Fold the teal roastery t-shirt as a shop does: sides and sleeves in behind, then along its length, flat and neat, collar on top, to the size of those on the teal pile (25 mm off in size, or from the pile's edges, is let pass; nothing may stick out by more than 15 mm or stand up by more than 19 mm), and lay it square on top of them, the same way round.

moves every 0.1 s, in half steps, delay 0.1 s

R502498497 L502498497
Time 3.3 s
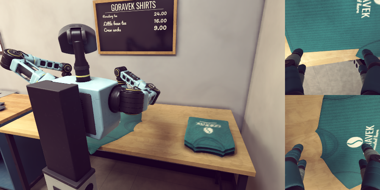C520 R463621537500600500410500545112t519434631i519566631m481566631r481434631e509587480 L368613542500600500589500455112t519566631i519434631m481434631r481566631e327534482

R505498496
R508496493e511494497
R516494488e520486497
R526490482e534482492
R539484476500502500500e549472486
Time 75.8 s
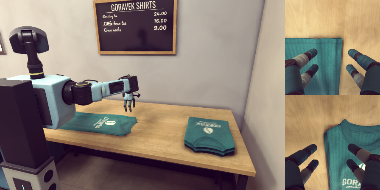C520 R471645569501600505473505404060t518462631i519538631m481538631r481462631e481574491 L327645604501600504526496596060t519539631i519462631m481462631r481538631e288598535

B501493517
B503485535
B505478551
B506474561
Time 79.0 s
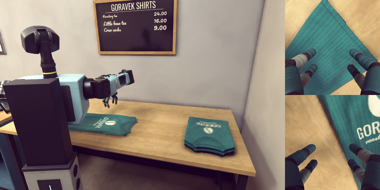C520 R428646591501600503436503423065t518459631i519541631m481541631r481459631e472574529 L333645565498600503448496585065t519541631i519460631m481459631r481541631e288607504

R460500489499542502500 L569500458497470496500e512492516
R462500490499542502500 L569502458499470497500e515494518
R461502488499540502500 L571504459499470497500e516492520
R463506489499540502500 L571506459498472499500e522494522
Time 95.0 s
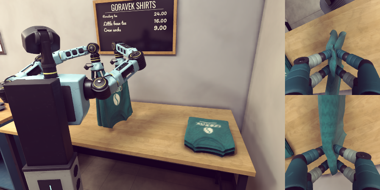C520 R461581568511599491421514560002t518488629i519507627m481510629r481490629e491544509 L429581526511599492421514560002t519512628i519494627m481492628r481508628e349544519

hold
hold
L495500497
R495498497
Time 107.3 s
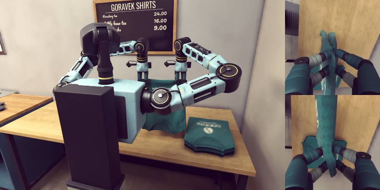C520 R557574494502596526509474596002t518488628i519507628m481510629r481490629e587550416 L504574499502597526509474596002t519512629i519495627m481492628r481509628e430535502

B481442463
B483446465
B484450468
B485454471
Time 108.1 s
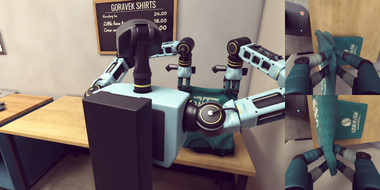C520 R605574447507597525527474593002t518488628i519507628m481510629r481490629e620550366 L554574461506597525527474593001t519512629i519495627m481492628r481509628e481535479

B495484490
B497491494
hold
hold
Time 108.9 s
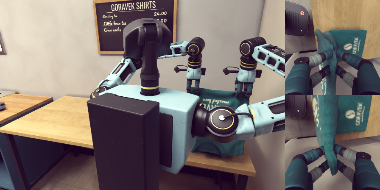C520 R611574438508597525530474592002t518488628i519507628m481510629r481490629e625550356 L561574454507597524530474592001t519512629i519495627m481492628r481509628e490535474

hold
hold
hold
hold
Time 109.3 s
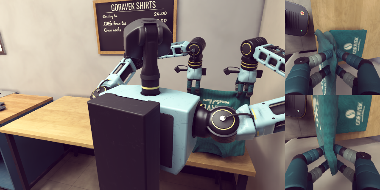C520 R612574438508597525530474592002t518488628i519507628m481510629r481490629e625550356 L562574454507597525530474592001t519512629i519495627m481492628r481509628e490535474

hold
hold
hold
hold
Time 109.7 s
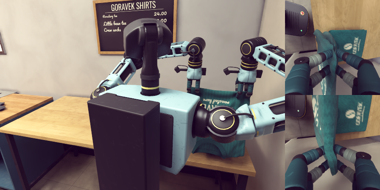C520 R612574438508597525530474592002t518488628i519507628m481510629r481490629e625550356 L562574454507597525530474592001t519512629i519495627m481492628r481509628e490535474

hold
hold
hold
hold
hold
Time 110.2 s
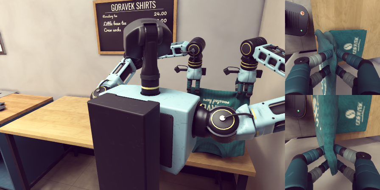C520 R612574438508597525530474592002t518488628i519507628m481510629r481490629e625550356 L562574454507597525530474592001t519512629i519495627m481492628r481509628e490535474

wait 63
R497500501 L497500501
L497502501
R498504503 L498504503
R499506506 L499506506
R499508511 L500510509501500498500
R501512514 L499512513
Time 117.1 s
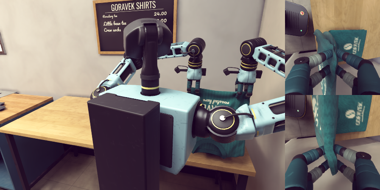C520 R612575438508597525530474592002t518488628i519507628m481510629r481491629e625550356 L562575455507597525530474592001t519512629i519495627m481492628r481509628e490536474

R502514517 L500516516
R503518520500500500500 L501518519
R503520524 L503520523
R503522527 L503522527
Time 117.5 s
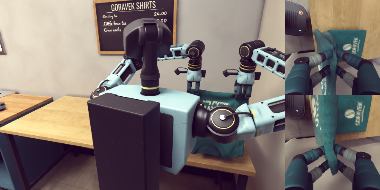C520 R613578441508597525530474592002t518488628i519507628m481510629r481491629e625550358 L563578458508597525530474592001t519512629i519495627m481492628r481509628e489537475

R506524531 L504524530
R505524532t501523488 L505526532
R505526532 L505526532
R507524533 L507524533
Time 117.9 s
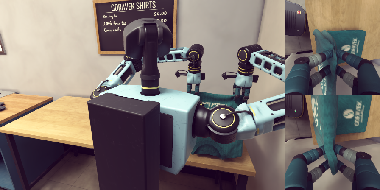C520 R614582447507597524530475592002t518488628i519507628m481510629r481491629e625550361 L564582463508597525530474592001t519512629i519495627m481492628r481509628e489540477

R509524533501500498500t501523487r500534475 L507524533
R508524534i500468476 L508524534
R508524534 L508524534501500498500
R507522533503500499500 L508524534
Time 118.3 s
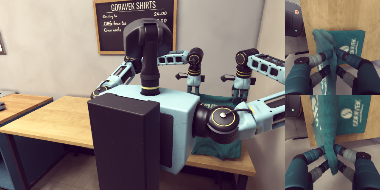C520 R616587453508597524530474592002t518489629i519507628m481510629r481491629e626550366 L566587469508597525530474592001t519512629i519495627m481492628r481509628e489542479

R507522533e498496524 L507522533
R507522533 L507524533503500499500
R508524534503500499500 L508524534
R508524534 L508524534
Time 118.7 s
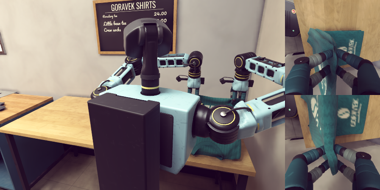C520 R618591459508597525529474592002t518489629i519507628m481510629r481491629e625549370 L568591475508596525530474592001t519512629i519495627m481492628r481509628e489545480

R508524534 L508524534
R508524534503500499500 L508524534503500499500
R508522534504500497500 L507524533504500497500
R508524532 L507524533
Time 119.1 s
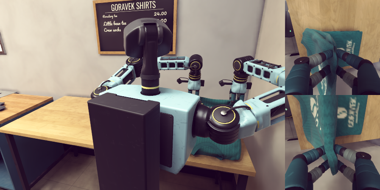C520 R620596465508596526529473592002t518489629i519507628m481510629r481491629e625550375 L570596481508596526529473592001t519512629i519495627m481492628r481509628e490548481

R508522532504500497500 L507524533504500497500
R507524533 L508524534
R508524534505500498500 L508524534504500497500
R508524534 L507524533504502497500
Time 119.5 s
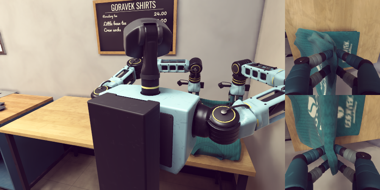C520 R622600471509596527529472591002t518489629i519507628m481510629r481491629e625551380 L572600487509596528529471591001t519512629i519495627m481492628r481509628e491550481

R508524532505502498500 L507524533
R508524532505502498500e492504530 L507524533505500498500
R508524532 L508526532505500498500
R508524532505500498500 L508526532505500498500
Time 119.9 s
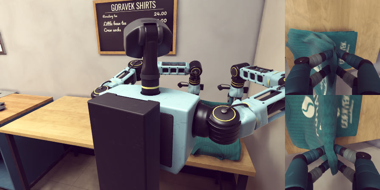C520 R624605478509595529529469591002t518489629i519507628m481510629r481491629e624553385 L574605493509595529529469591001t519512629i519495627m481492628r481509628e492553482

R507526533505500498500 L507526533
R508526532505500498500 L507526533504500497500
R508526532505500498500 L506526531505500498500
R506526531505500498500 L506526531506500497500
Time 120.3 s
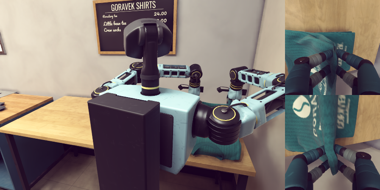C520 R626610484510594532529467590002t518489629i519507628m481510629r481491629e623554389 L576610499510594531529467590001t519512629i519495627m481492628r481509628e493556482

R506526531505500498500 L506526531
R507524529505500498500 L507526529505502498500
R506522526505500498500 L506524526505502498500
R505520524 L505522524
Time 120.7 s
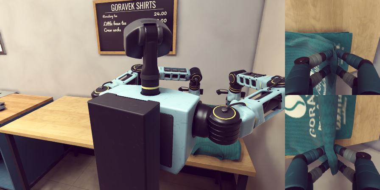C520 R627614489510594534528465589002t518489629i519507628m481510629r481491629e622557394 L577614505511593534528465589001t519512629i519495627m481492628r481509628e495559481

R503518520504500497500m500465475 L503518520504500497500
R502516517504502497500 L502516517504500497500r500467477
R501512514 L501512514
R501508510504500497500 L500508512
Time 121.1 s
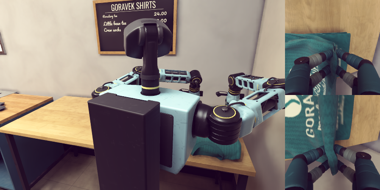C520 R629618493511593536528463588002t518489629i519507628m481510629r481491629e620559397 L579618509511593536528462588001t519512629i519495627m481492628r481509628e496561481

R499504506503500499500 L499506506m500532477
R498502503 L498504503503500499500
hold
hold
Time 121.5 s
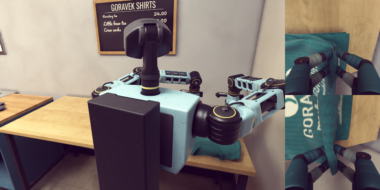C520 R629620495512592537528461588002t518489629i519507628m481510629r481491629e620560398 L579620511512592537528461588001t519512629i519495627m481492628r481508628e496562481

R498498499
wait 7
R497498496 L497498498
R496498495 L496498495 B501500500
R495498493 L495498493 B503501500
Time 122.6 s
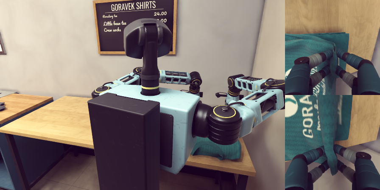C520 R629620495512592537528461588002t518489629i519507628m481510629r481491629e620560398 L579620511512592537528461588001t519512629i519495627m481492628r481508628e496562481

R496498491 L494498490 B504501500
R494498490 L494500490 B505502499
R493498487 L493498487 B506502499
R491498483e503492490 L494498483 B507502499
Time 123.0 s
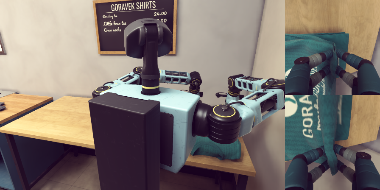C520 R630620495512592537528461588002t518489629i519507628m481510629r481491629e621560398 L579620511512592537528461588001t519512629i519495627m481492628r481508628e496562483

R492498482 L492498482 B508502500
R492498477 L491498479 B509503500
R492498477 L489498478 B509503499
R490498476 L489498475 B510504499
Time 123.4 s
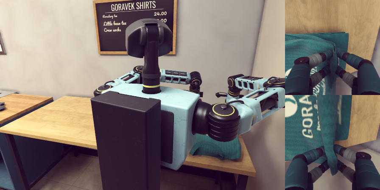C520 R630620495512592537528461588002t518489629i519507628m481510629r481491629e623559399 L580620511512592538528460587001t519512629i519495627m481492628r481508628e496561487

R490498472500498500500 L490498474 B511504499
R489498471 L489498471 B512504499
R489500471 L490500469 B513504499
R490498469 L489500466 B514504499
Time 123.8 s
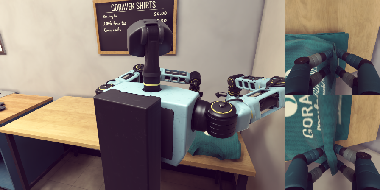C520 R630620495512592537528461588002t518489629i519507628m481510629r481491629e626558399 L579620512512592538528460587001t519512629i519495627m481492628r481508628e496560492

R489498466 L489500466 B514504499
R489498466 L487498465 B515505499
R488498464 L488498464500498500500 B515505499
R485498464 L486498463 B516505499
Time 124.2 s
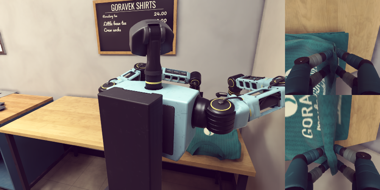C520 R630620496512592538528461588002t518489629i519507628m481510629r481491629e629558399 L580620511512592538528460587001t519512629i519495627m481492628r481508628e497559498

R486498463 L486500463 B516505499
R487498461e505496471 L487498461 B516506499
R487498461 L487498461 B516505499
R486498460 L486498460 B517505499
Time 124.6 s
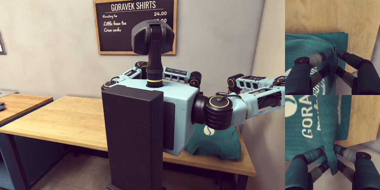C520 R630620496512592537528461587002t518489629i519507628m481510629r481491629e631558400 L580620512512592538528460587001t519512629i519495627m481492628r481508628e498558505

R487498461 L487498458 B517505499
R487500461 L488500459 B517506499
R487498461 L486500460 B517506499
R486498460498498499500 L486498460 B517506498
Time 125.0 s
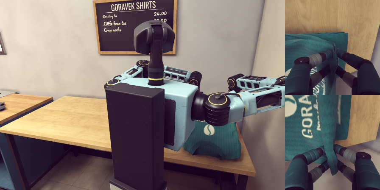C520 R630620496512592538529461587002t518489629i519507628m481510629r481491629e634559400 L580620512512592538528460587001t519512629i519495627m481492628r481508628e500557512

R486498460 L486498460e506490494 B517505498
R487500461 L487498461499498502500 B517505499
R489500462 L487500461 B516505499
R488500464 L486500463 B516505499
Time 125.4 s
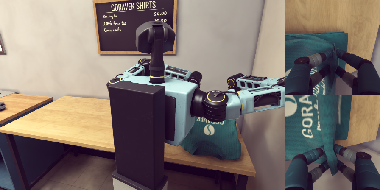C520 R630620496512592537528461588002t518489629i519507628m481510629r481491629e636560400 L580620512512592538528460587001t519512629i519495627m481492628r481508628e503556519

R485498464 L486498463498500499500 B515505499
R487498465 L485498464 B515505499
R489498466 L487498465 B514505499
R489498466 L489500466 B514504499
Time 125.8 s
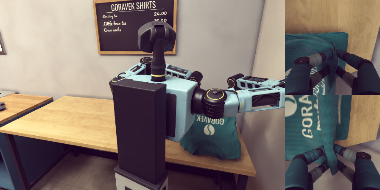C520 R630620496512592537528461588002t518489629i519507628m481510629r481491629e637562401 L580620512512592537528461588001t519512629i519495627m481492628r481508628e505555525

R490498469 L490500469 B513504499
R490498472 L489500471 B512504499
R490498474 L490498472 B511504499
R489498475500498500500 L490498474 B511503499
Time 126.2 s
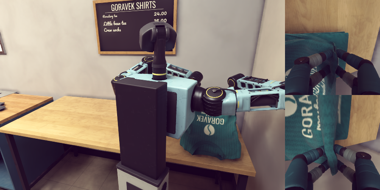C520 R630620496512592537528461588002t518489629i519507628m481510629r481491629e638564401 L580620512512592537528461588001t519512629i519495627m481492628r481508628e508555530

R490498476 L490498476 B510503499
R494500478 L492498477 B509503500
R493498480 L493498480 B508503500
R491498483 L492498482 B507502500
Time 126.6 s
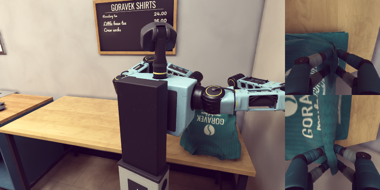C520 R630620496512592537528461588002t518489629i519507628m481510629r481491629e638566400 L580620512512592537528461588001t519512629i519495627m481492628r481508628e510554533

R492498486 L492500486500498500500 B506502499
R495498488 L493500487 B505502499
R495498488 L494500490 B504501500
L495498493
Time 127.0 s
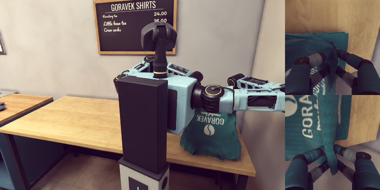C520 R630620496512592537528461588002t518489629i519507628m481510629r481491629e638567401 L580620512512592537528461588001t519512629i519495627m481492628r481508628e512554535

L497498494 B501500500
R497498496
hold
hold
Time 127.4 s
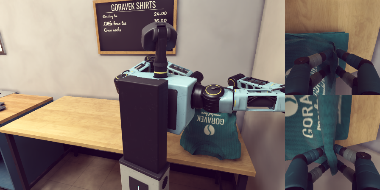C520 R630620496512592537528461588002t518489629i519507628m481510629r481491629e638567400 L580620511512592537528461588001t519512629i519495627m481492628r481508628e513554535

hold
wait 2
R497500501 L497502501
R498504503499500502500 L498504503
R498506508497500501500 L498506508497500501500
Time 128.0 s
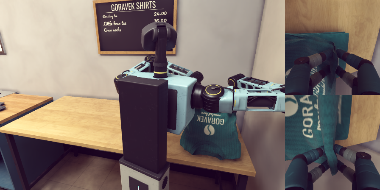C520 R630620496512592537528461588002t518489629i519507628m481510629r481491629e638567400 L580620512512592537528461588001t519512629i519495627m481492628r481508628e513554535

R500508512496500503500 L500508512
R501512514495500502500 L501512514495500502500
R503516515495500502500 L500516516495500502500
R501518519492500502500 L501518519492500502500
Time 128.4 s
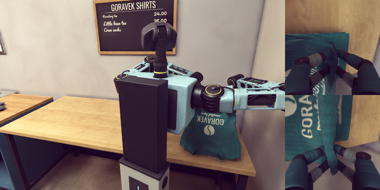C520 R631622498511593535528464589002t518489629i519507628m481510629r481491629e639566403 L581622514511593535528463589001t519512629i519495627m481492628r481508628e512555536

R502520522492500502500 L502522522490500501500
R503522524489500503500 L504524525489502503500
R504524525489500503500 L503526527486500504500
R505526528486502504500 L503528527486500504500
